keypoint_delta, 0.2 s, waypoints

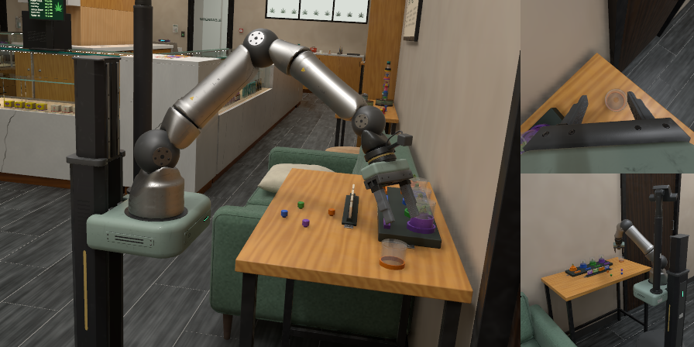R 334 374 1168, 33 83 -45, -81 0 -59, 72. Base. Camera 488, 1 25 97, 100 -6 0

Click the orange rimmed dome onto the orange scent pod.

R489519485502498498502498497 B500500500
